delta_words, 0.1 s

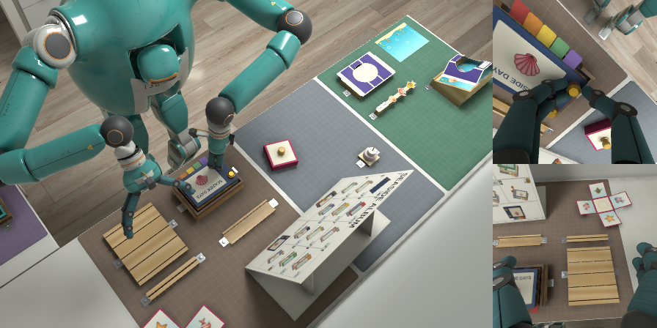R -145 1022 436, 39 77 -50, -77 -3 -64, 126, tips 0 -93 133, 12 92 135, -12 91 135. L -11 1138 666, 0 100 1, 20 0 98, 19, tips 0 19 145, 12 -19 146, -12 -16 146. Base. Camera 2016, 5 87 50, 100 -6 0

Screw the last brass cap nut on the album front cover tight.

R right 0i500500500m500500500 L left 1 ccw 27 open 3t500502500i500499500m500498500
